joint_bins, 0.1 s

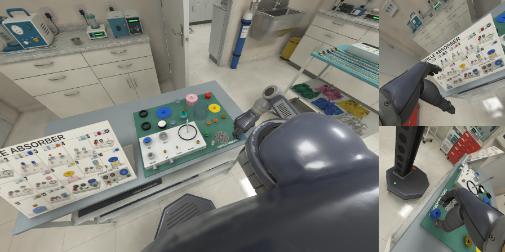R joints 102 63 -86 78 97 -103 -111, 271 -462 55, 0 0 -100, 0 100 0, 41, tips 15 19 124, 24 74 125, 6 75 125, -10 40 66, -21 39 60. L joints -91 -67 146 124 82 -114 16, 319 369 309, 0 0 -100, -100 0 0, 96, tips 15 12 123, 21 -106 124, 4 -106 125, -13 -107 122, -28 -104 102. Torso joints 558. Base. Head -30 54. Camera 95 -37 630, 51 -30 -81, -50 -86 0

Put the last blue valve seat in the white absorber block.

128 127 127 127 127 129 127 84 128 131 127 128 126 127 128 126 127 128 128 127 128 129 126 128 128 128 128 128 128 128 255 128 128 128 128 128 128 128 128 128 128 128 128 128 128 128 128 128 128 128 128 128
